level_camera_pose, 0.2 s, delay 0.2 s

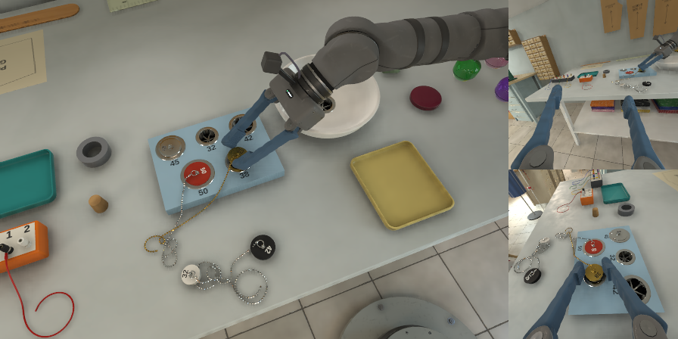R -53 521 344, -74 58 -33, -41 0 91, 36. L -76 425 -199, -56 7 82, 79 35 51, 124. Camera 572, -4 86 50, 100 4 0
R487630336426558467459500591036 L481606200444507582579535551124

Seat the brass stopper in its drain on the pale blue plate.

R487633336426558467459500591026
